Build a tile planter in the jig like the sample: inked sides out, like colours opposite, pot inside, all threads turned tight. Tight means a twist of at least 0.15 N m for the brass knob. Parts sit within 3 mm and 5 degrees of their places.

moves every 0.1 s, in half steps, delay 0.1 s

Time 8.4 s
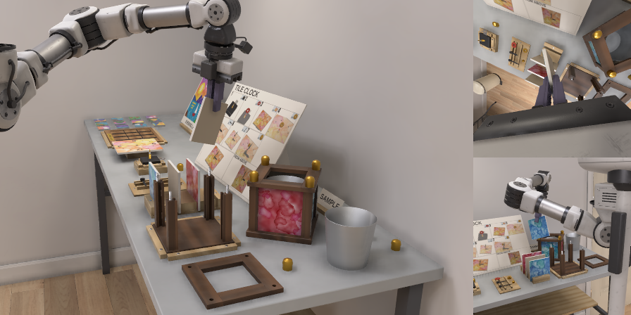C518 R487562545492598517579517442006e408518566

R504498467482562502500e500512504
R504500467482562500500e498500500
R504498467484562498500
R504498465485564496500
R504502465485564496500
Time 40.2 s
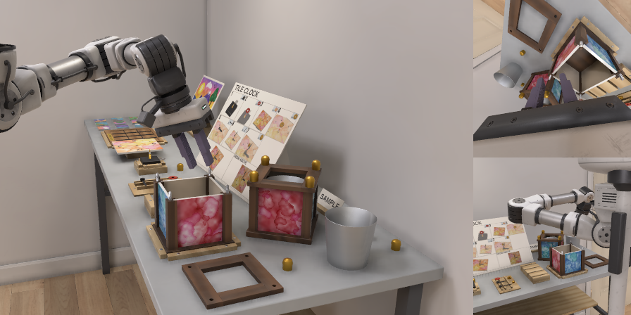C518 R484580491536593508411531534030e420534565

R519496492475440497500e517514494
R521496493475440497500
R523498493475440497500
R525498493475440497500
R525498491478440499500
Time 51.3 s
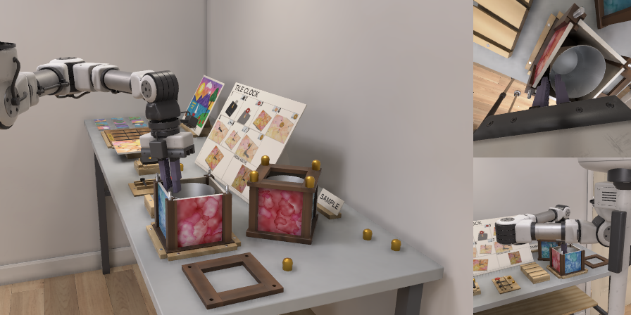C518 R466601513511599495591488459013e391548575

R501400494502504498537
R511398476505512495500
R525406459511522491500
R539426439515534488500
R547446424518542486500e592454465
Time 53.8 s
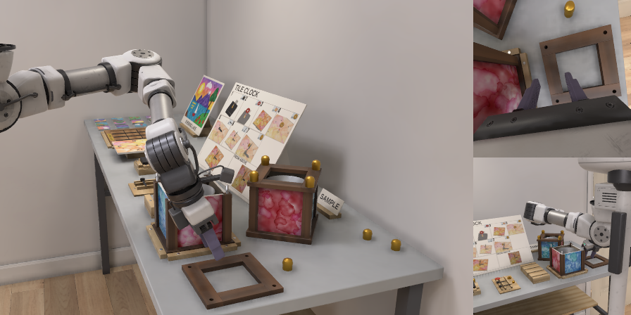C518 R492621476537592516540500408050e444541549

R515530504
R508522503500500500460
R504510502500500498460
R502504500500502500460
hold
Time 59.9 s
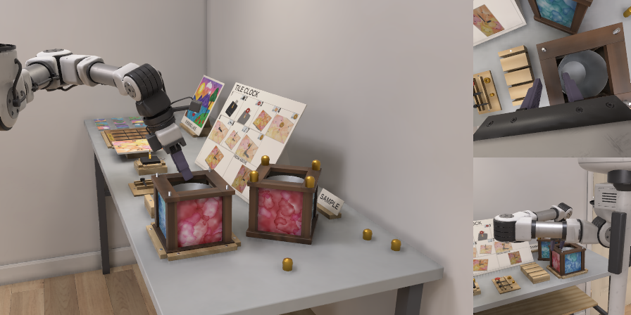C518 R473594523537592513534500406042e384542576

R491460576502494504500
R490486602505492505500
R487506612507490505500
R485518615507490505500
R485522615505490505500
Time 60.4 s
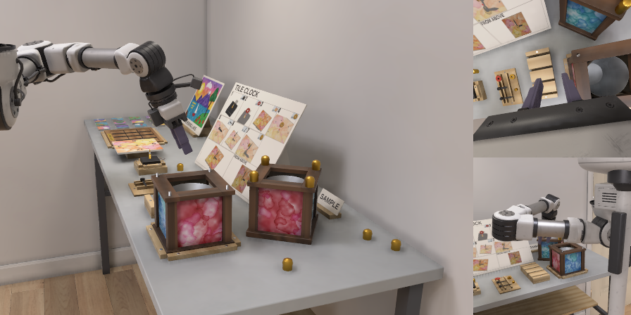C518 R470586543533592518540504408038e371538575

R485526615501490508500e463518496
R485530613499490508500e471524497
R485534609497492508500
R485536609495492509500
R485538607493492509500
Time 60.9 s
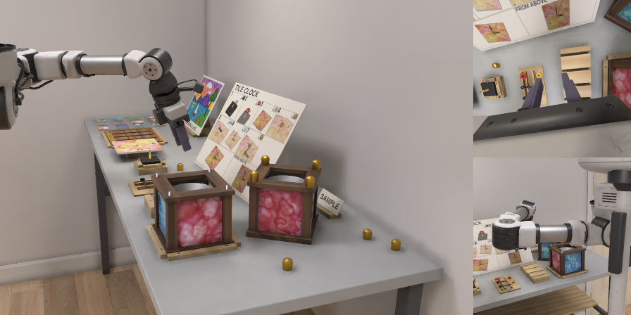C518 R466593573525595521547507412038e362543574

R485540607491492511500
R484542605491492511500
R486544602489492511500
R486546602490492513500
R486546602488492514500
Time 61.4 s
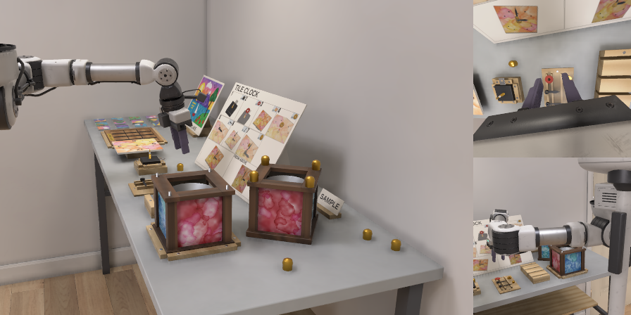C518 R462604600514598513552504415038e365548575

R486546602488492514500
R485544596487492512500
R489538580489494511500
R491528559493496509500
R498516532
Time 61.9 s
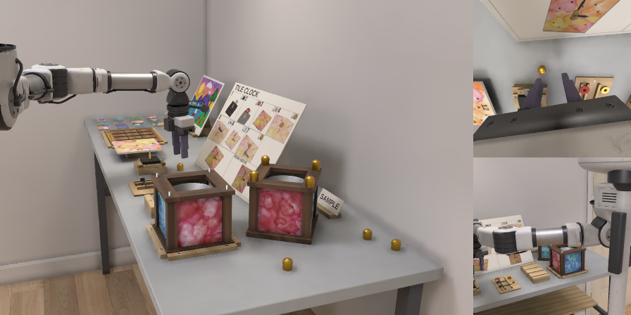C518 R457616625502600501558500418038e380552576

R499504512500498502500
hold
hold
hold
hold
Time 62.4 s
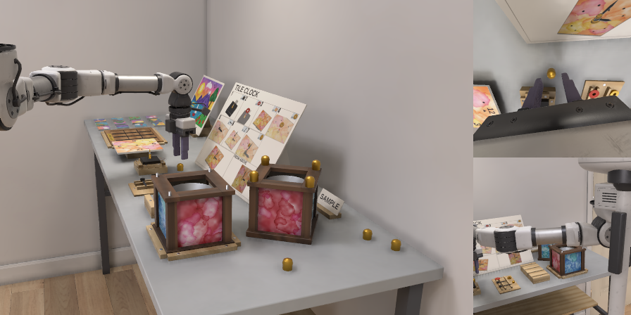C518 R457618630500600500559500419038e385553576

R500520500
R498542502
R498550502
R500540502500500500462
R500524500
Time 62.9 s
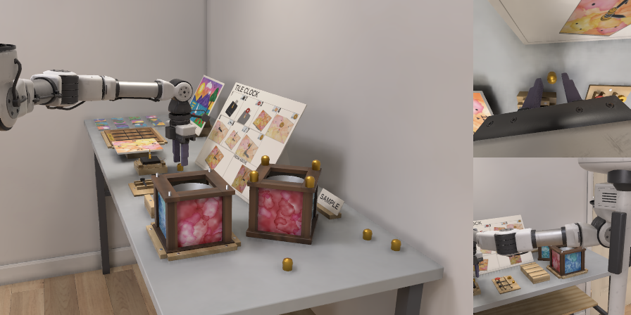C518 R457625630500600500559500419038e385556576

R500510500
hold
hold
hold
hold
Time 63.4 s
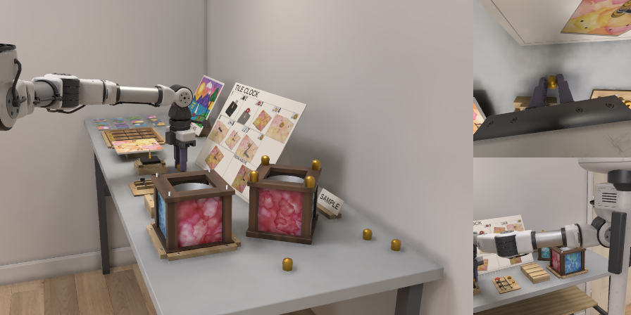C518 R457628630500600500559500419021e386558575

hold
hold
R500470500
R500440496
R500416482503494496500
R501414460505484493500
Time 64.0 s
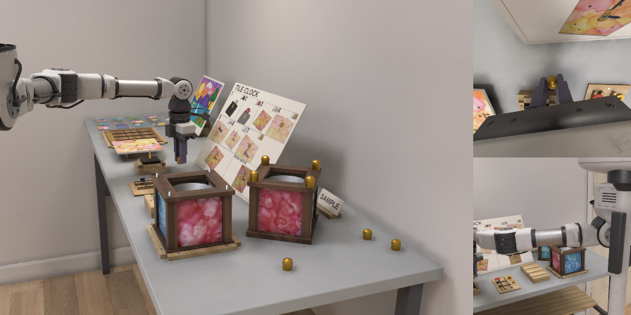C518 R457620629500600500559500419020e385555576

R502424433509474491500e432470500
R502440413510468487500
R503450403510464485500
R503452403508462483500
R502454401506462483500
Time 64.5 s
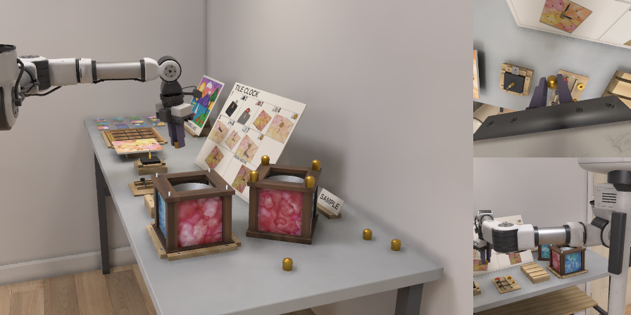C518 R457602610510599512578499438020e367547575

R502458399506462485500
R502462397503462488500
R502466395499462488500
R501472393493460491500
R499478391491460493500
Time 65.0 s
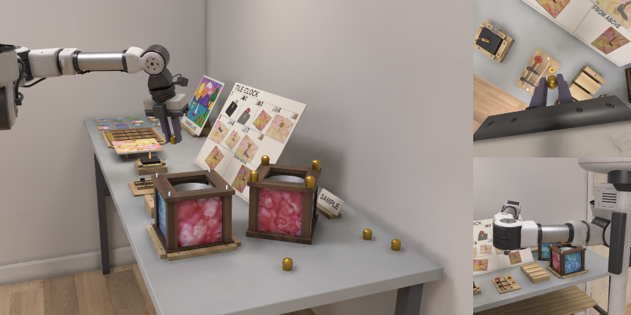C518 R458592583517597520594490468020e358541573

R499484389489460495500
R499488387488460497500
R499490387484460502500e543490507
R499492387484458504500e553490508
R498496385483458506500e561490507
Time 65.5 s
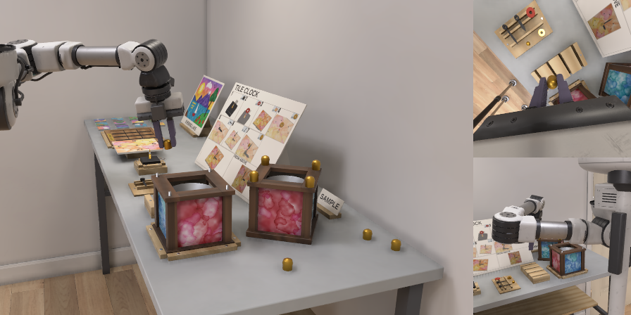C518 R458588554513598515599486505020e363537574

R498500385483458506500e561492507
R497502388483460508500
R497502394483460510500
R497502410485466510500
R498504434489476507500
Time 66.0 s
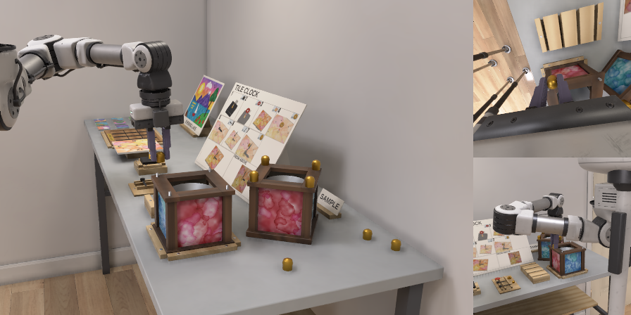C518 R457588525503600504591496541020e380534575

R498502464495486505500
hold
R500500498
hold
R500502500
R500510500
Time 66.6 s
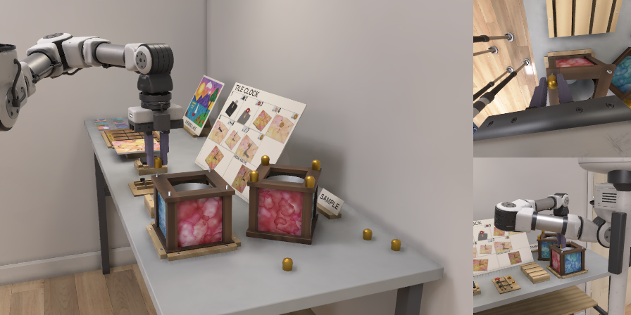C518 R457588518500600500587500549020e387533574

R500520500
R500520500
R500518500
R500514500
R500514500
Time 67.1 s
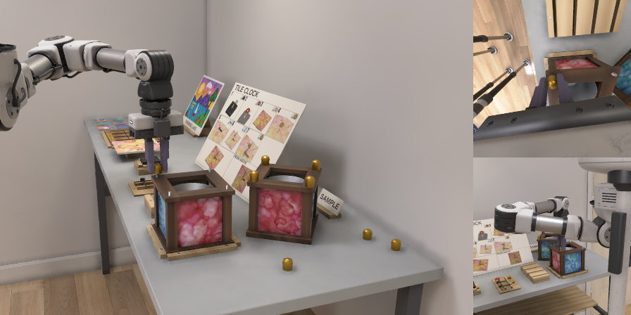C518 R457592518500600500587500549020e387535575

R500508500
hold
hold
hold
hold
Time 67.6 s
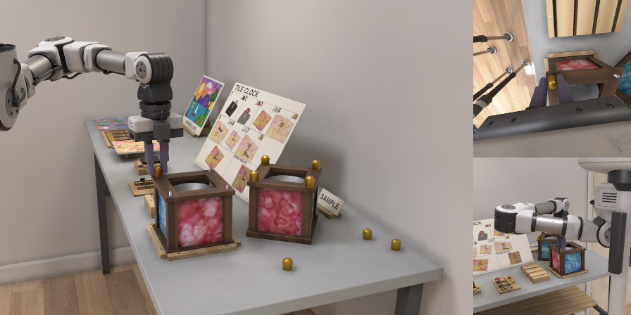C518 R457594518500600500587500549020e387535575

R500506500498546500500
R502506500498592500500e502526504
R500506500500614500500
R500506500500616500500
R500506500498616500500e504530502
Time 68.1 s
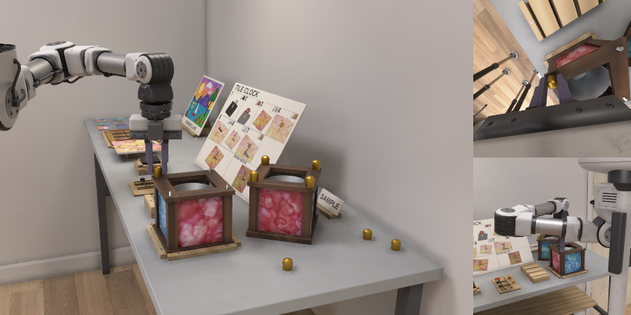C518 R457594518500600500600500500020e387539575

R500506500498616500500
R498506500500616500500
R498506500500616498500
R498506500498616500500
R498506500498616500500e502526500
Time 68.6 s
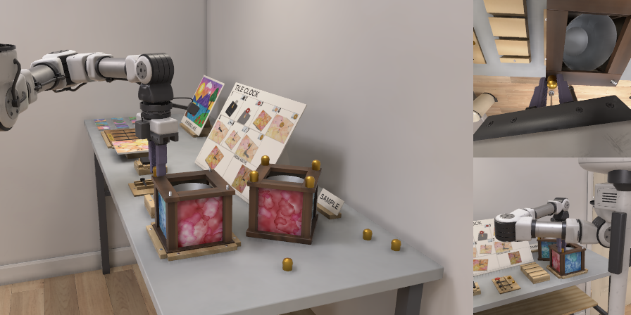C518 R457594518501600500551500414020e388544576

R498506500500616500500
R498506502500616500500
R498506502500616500500
R498506502500616500500e494488501
R498506502500616500500
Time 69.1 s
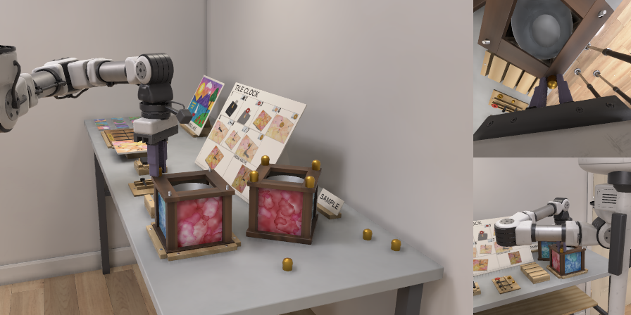C518 R457594518501600500451500413020e389549576

R498506504500616502500
R498506504500616502500
R500506504500616500500
R500504504500616500500
R500506504500616500500e494482501
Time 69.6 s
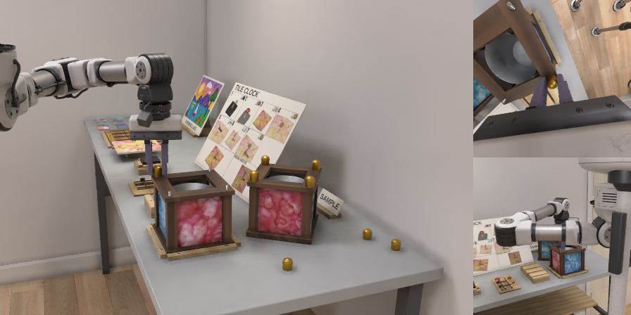C518 R457594517500600500400500498020e389549576

R500504504500614500500
R502504504500614500500
R502504504500616498500
R502504504500616498500
R502504504500616498500
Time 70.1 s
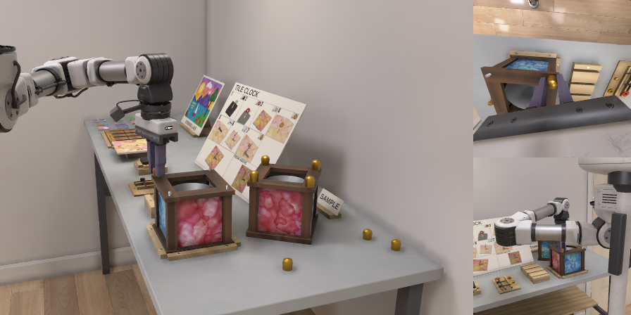C518 R457594518500600500447500585020e389548576

R504504502500616500500
R504504502500616500500
R504504502498608498510
R504504500498570498508
hold
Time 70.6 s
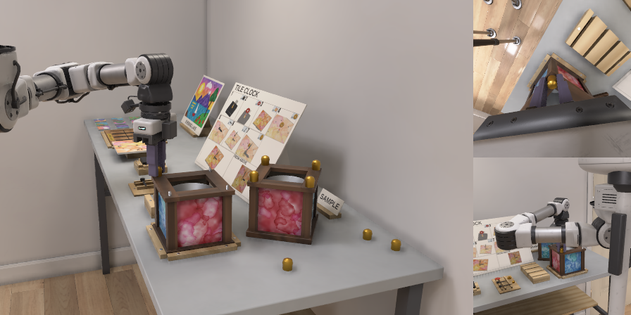C518 R457594518500600500544500590020e389552576

hold
hold
hold
hold
hold
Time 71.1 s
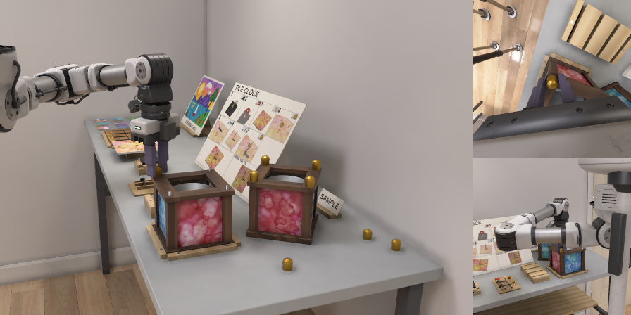C518 R457594518500600500555500584028e389553576

R498500502500494500500
R500500502500454500500
R500500500500412500500
R500500500500390500500
R498500500500384502500
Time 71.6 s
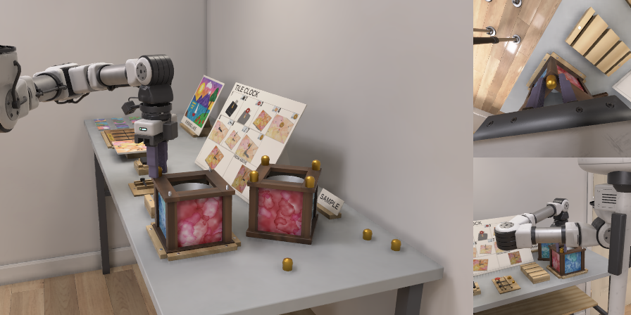C518 R457594518500600500526500597028e389551576

R500500500500384502500
R500500500500384500500e500486498
R500500500500384500500
R500500500500384500500
R500502500500384502500
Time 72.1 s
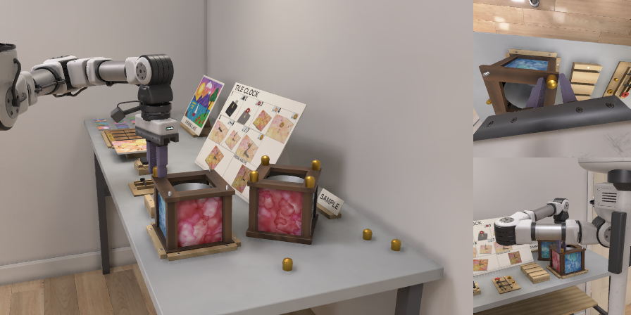C518 R457594518500600500429500571028e388546576

R500500500500386502500
R500500500500386500500e498486498
R500500500502384500500
R500500500502384500500
R500500500500384500500
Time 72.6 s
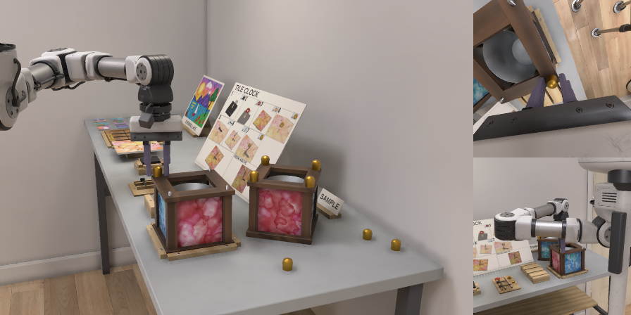C518 R457595518500600500403500474028e387542575

R500500500500384500500
R500500500500384500500
R500500500500384500500e498480496
R500500500500384500500
R500500500500386500500
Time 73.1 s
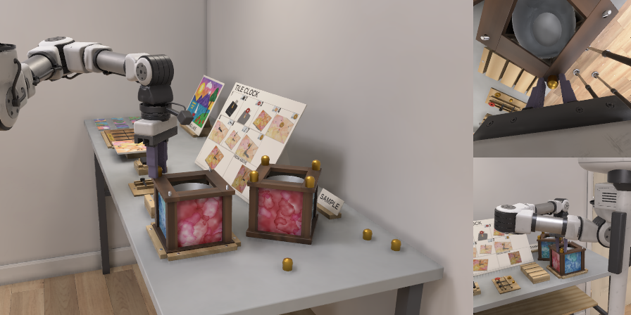C518 R457595518500600500474500403028e387535575

R500500500500386500500
R498500500500384502500
R498500500500392502500e498478496
R500500502500430500500
hold
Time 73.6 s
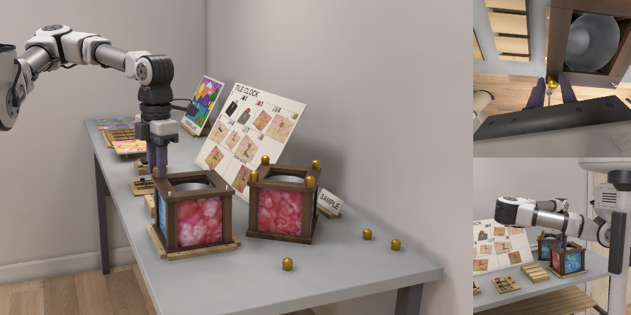C518 R457594518500600500569500428028e386528573

R500500500500496500500
R500500500500500500472
hold
hold
hold
hold
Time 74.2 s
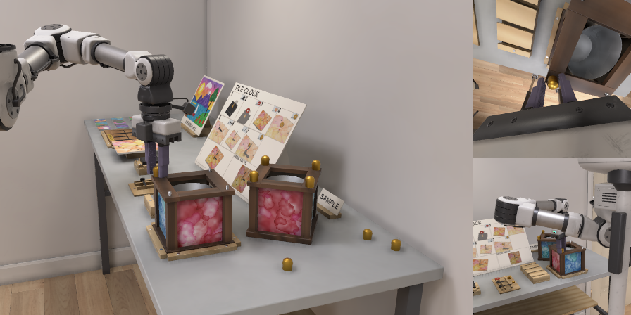C518 R457595518500600500577499437026e385528573

hold
R498500500502508500500
R498500500500546500500
R498500500500590500500
R498500500500612500500
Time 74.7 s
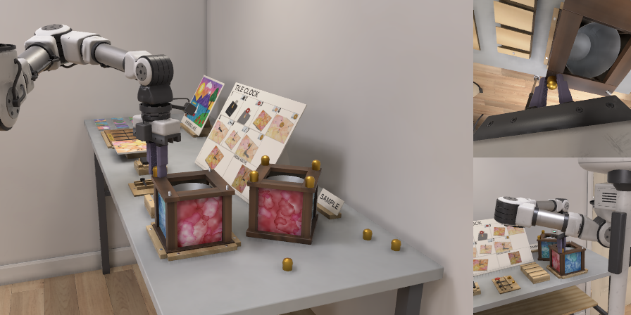C518 R457595518501600500569499427020e386528574

R498498500500616500500
R498498500500616500500
R498498502500616500500
R498498502500618500500e504532503
R498498502500618500500
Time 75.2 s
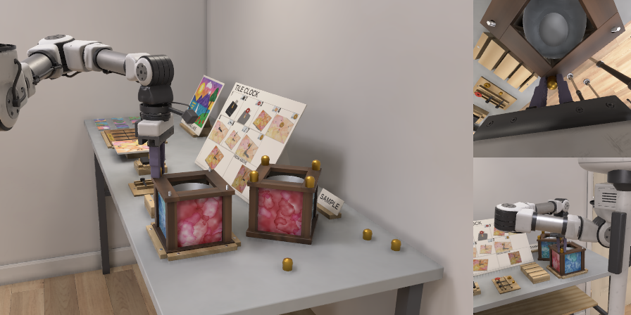C518 R457595518500600500474500404020e387535575

R498498502500616500500
R498498502500616500500
R500498502500618500500
R500498502500618500500
R500498504500616500500
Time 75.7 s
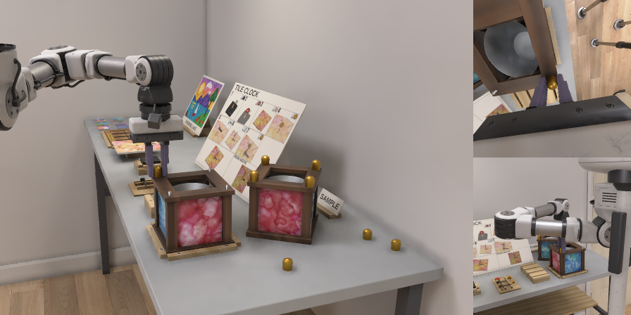C518 R457595518500600500403500475020e387541575

R500498504500616500500
R500498504500616500500e502526502
R502498504500616500500
R502498504500616498500
R502498502500616498500
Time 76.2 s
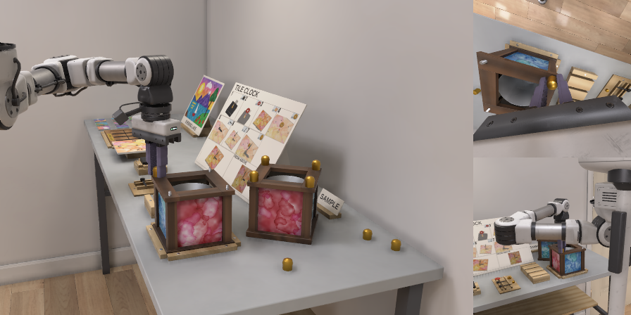C518 R457595518500600500430500571020e388547576

R502498502500618498500
R502498502500618498500
R502498502500616500500e506520499
R502498502498608500510
R502498500498570500508
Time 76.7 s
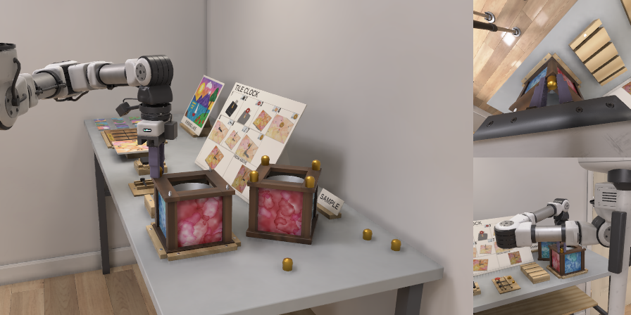C518 R457595518500600500527500596020e389551576

R502498500500528498500
hold
hold
hold
hold
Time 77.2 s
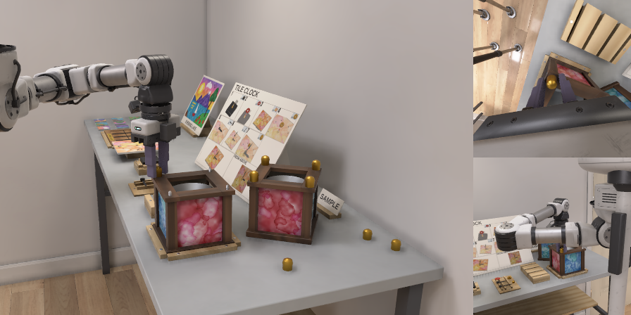C518 R457594518500600500555500584028e389552576

hold
R500500500500454500500
R500500500500408500500e488440501
R500500500500386502500
R498500500500384502500
